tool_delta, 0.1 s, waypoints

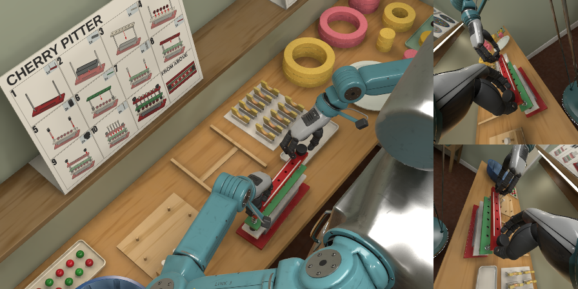R 218 1201 836, 0 100 1, -93 1 -36, 36, tips 15 21 125, 24 72 125, 6 72 125. L 96 1200 675, 0 100 0, -50 0 -87, 36, tips 15 -21 124, 24 -72 126, 6 -72 125. Base. Camera 1383, 0 82 58, 100 0 0

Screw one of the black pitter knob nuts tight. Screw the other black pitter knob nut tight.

R499499500499500425499t500500500i500500500m500499500 L498502500500499423500t500500500i500501500m500501500 B500500500
